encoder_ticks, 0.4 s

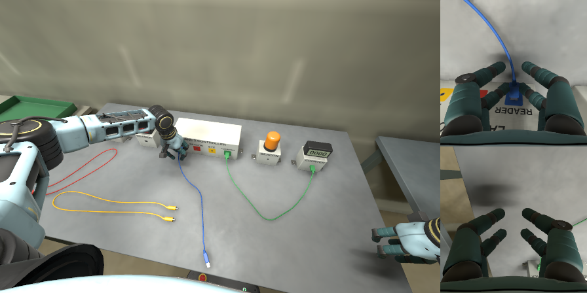R joints 55 109 -76 136 84 -69 -60, 284 -390 141, 0 0 -100, 0 100 0, 24, tips 19 -20 131, 19 20 131, -19 19 131, -19 -19 131. L joints 76 51 -100 84 83 -63 -55, 525 282 49, 8 -6 -99, -1 100 -6, 22, tips 19 19 131, 19 -19 131, -19 -12 130, -19 14 130. Torso joints 793. Base. Head 12 50. Camera 126 15 638, 62 13 -77, 20 -98 0
2678,3288,1186,3596,2998,1262,1360,24,19,-20,131,19,20,131,-19,19,131,-19,-19,131,2915,2630,916,3000,2994,1330,1426,22,19,19,131,19,-19,131,-19,-12,130,-19,14,130,793,0,0,2048,2180,2622

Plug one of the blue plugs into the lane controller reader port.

2677,3282,1187,3591,2998,1259,1360,24,19,-20,131,19,20,131,-19,19,131,-19,-19,131,2913,2607,922,2959,3005,1327,1406,23,19,19,131,19,-20,131,-19,34,87,-19,-32,88,793,0,0,2048,2178,2621
